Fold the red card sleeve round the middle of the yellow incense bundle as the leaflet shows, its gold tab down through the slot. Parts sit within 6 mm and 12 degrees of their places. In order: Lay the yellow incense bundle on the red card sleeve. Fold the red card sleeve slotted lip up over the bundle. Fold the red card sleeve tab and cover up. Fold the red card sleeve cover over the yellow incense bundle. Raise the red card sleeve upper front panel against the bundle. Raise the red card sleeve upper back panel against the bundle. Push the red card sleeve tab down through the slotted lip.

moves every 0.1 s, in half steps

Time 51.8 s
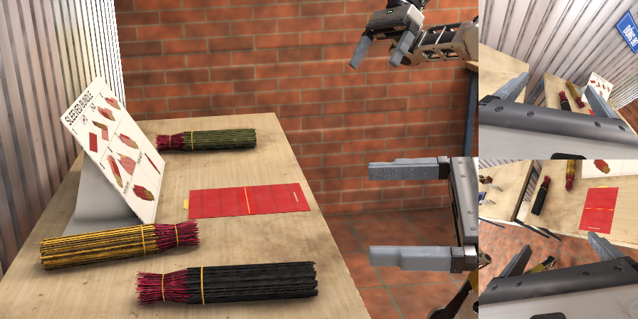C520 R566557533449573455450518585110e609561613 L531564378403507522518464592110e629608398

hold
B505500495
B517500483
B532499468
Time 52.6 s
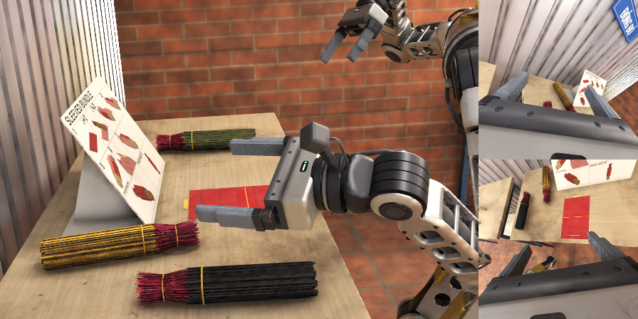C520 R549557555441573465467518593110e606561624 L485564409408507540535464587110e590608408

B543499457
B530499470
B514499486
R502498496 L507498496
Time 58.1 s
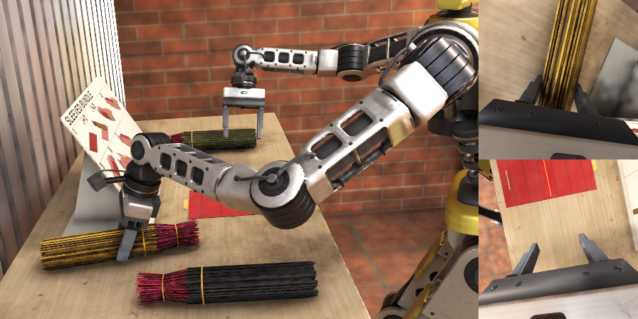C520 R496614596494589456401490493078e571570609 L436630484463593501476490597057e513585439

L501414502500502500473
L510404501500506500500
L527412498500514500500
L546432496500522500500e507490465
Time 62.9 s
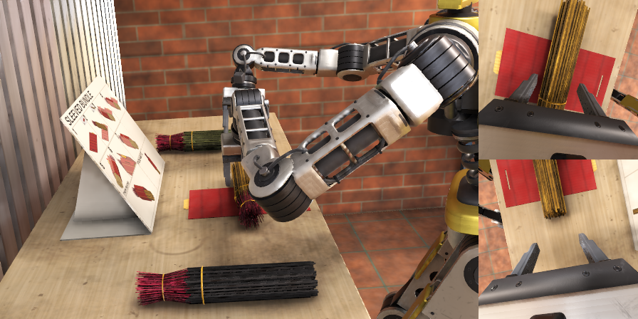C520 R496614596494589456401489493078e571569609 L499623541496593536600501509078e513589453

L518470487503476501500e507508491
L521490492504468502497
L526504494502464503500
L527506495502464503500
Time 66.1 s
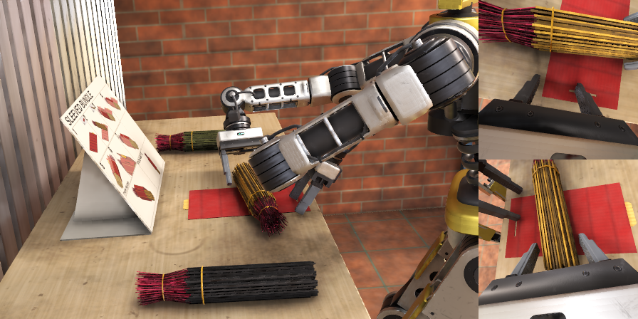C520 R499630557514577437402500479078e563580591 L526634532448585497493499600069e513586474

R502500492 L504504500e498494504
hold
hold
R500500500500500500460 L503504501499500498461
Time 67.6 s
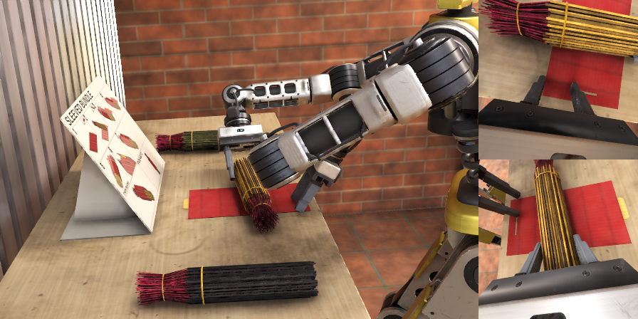C520 R498628562510575434401500486057e564579594 L526634532448586496493500600049e512586475

R488498542498516501500
R493502527500510500500
R497508511504504500500
R500508500
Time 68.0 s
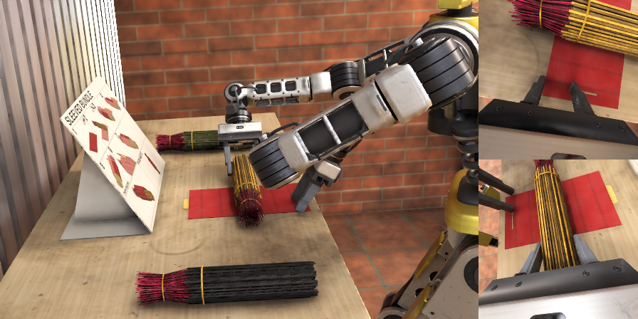C520 R496628568505575434400500493057e565579595 L526634532448586496493500600049e512586475

R500508500
R500506500504500500500
hold
hold
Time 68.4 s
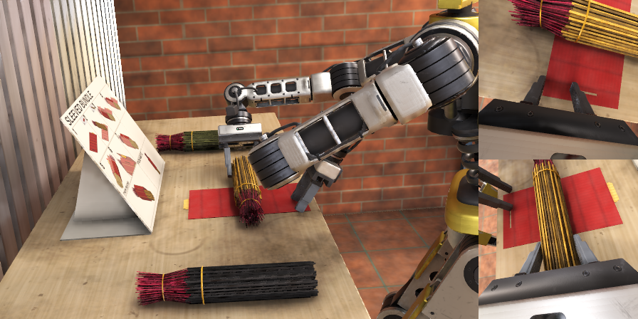C520 R496629568505576435400500493057e565579595 L526634532448586496493500600049e512586475

hold
L499498498501500490500e489486493
L496490498501500478500e477470486
R500506500504500500500 L495480499503500470500e469454479
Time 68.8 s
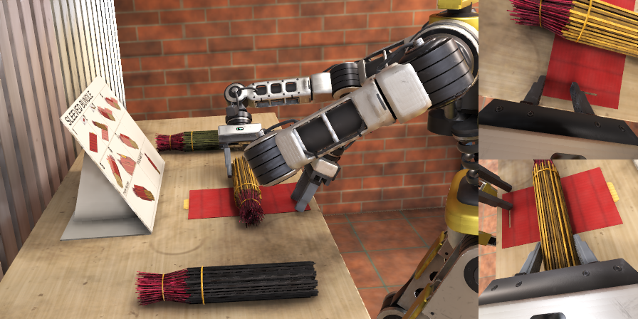C520 R496629568504576435400500493057e565579595 L526633532455589497493500600049e510583473

R500512500507500500500 L493476500503500466500e471456471
R500512500507500500500 L493474500504500463500
L491474501503500461500
R500512500 L488474500504500463500
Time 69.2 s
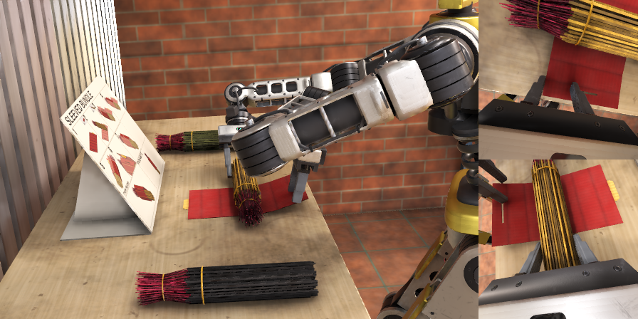C520 R496630568504578437400500493057e565579596 L524628532482598499494500600049e505576466

L487476501502498464500
L484476500502498464500
L484478500502500468500
L494496501501500495500
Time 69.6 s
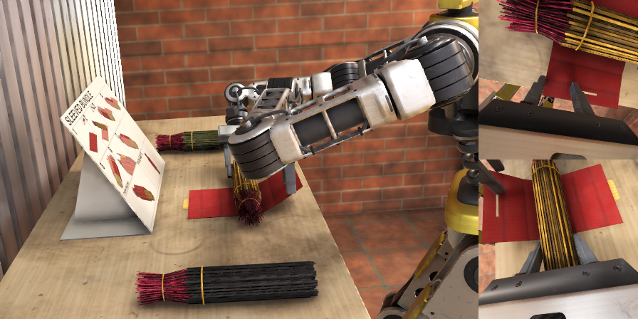C520 R496630568504578437400500493057e565579596 L522622531509600500494500600049e504574461

L505514501500500523500
L511522503497500539500
L511522503497500539500
L510524501497500539500
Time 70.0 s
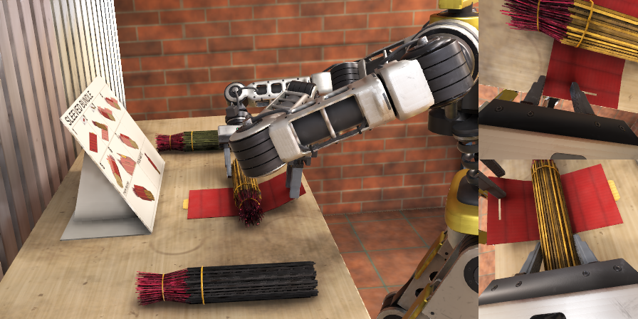C520 R496630568504578437400500493057e565579595 L524626531486599499493500600049e505575465

L508522502498500536517
L504514502499500522500
hold
hold
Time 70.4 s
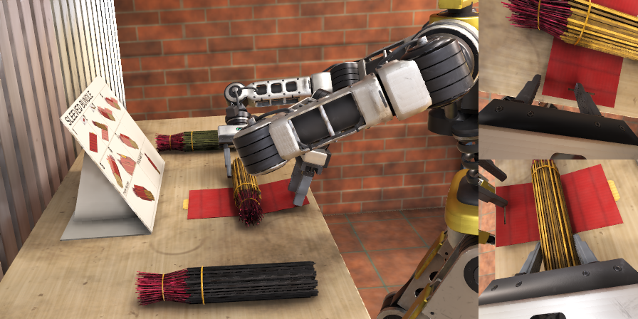C520 R496630568504578437400500493057e565579595 L525629532469595499493499600066e506577470

L500500500498500501500
L503490505499500505500e498488515
L511482510499500510481e496478533
L532482523498500508500e502470557
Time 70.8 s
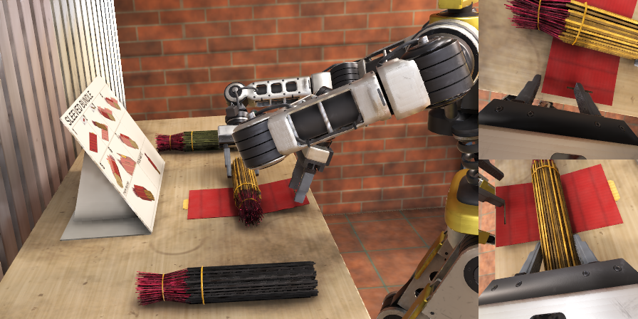C520 R496630568504578437400500493057e565579596 L526627533465594498493500600052e506574473

L554490535499500505488e510468575
L551502539500500504500e517472576
L536518537500500504500e518480561
L516532535500500504500e520496546
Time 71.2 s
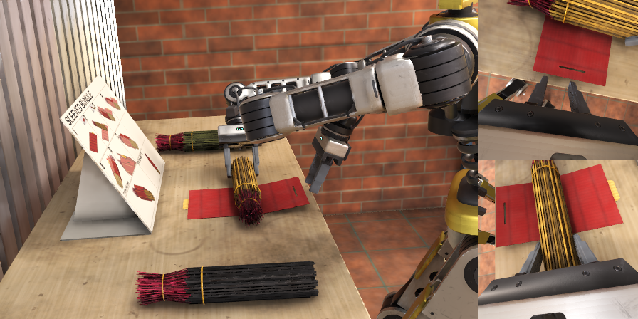C520 R496630568504578437400500493057e565579596 L536628540461592498493500600040e509569488

L501540532499500505500
L482532525499500505500
L473518516500500507500
L478508506
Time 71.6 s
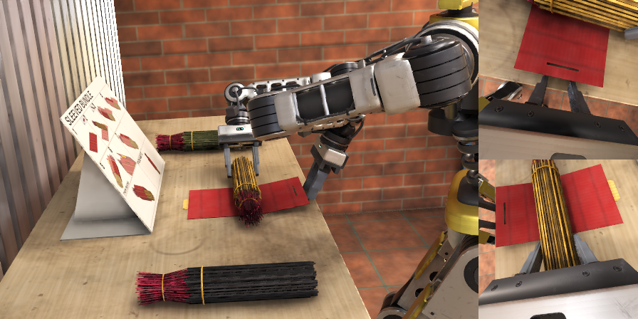C520 R496630568504578437400500493057e565579596 L533634546457590496493501600040e512570493

L490502503
hold
hold
hold
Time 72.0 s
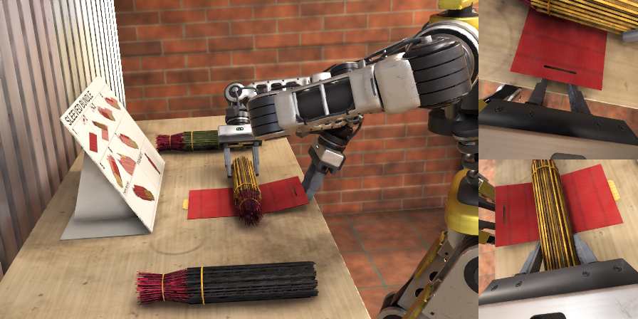C520 R496630568504578437400500493057e565579596 L532634546456590497493500600040e512570493

L493488497501500502500
L488474496500502504500
L480460498
L477454500499500503500
